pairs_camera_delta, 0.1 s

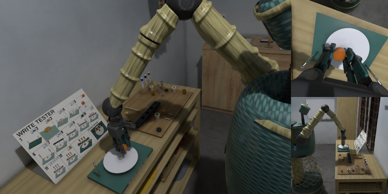R -109 235 974, 13 84 53, -51 52 -69, 33. Base. Camera 794, -13 -84 -53

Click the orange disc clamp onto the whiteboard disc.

position x=-13 y=+13 z=-12 rotation rx=-0.1 ry=-0.1 rz=+0.2 grip=-10 | base forward=+0 left=+0 turn_left=+0.0
